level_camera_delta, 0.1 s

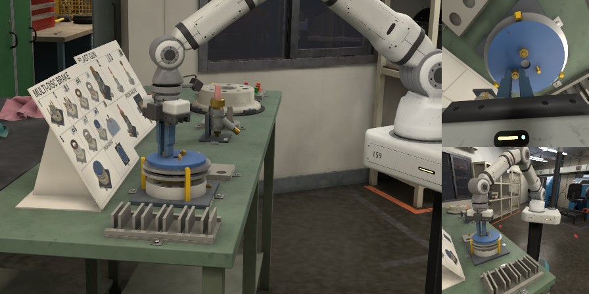R -119 438 1626, -2 100 0, 72 1 -69, 12. Base. Camera 545, 0 25 97, 100 -2 0

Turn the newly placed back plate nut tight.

R501500500499563500488 B500500500
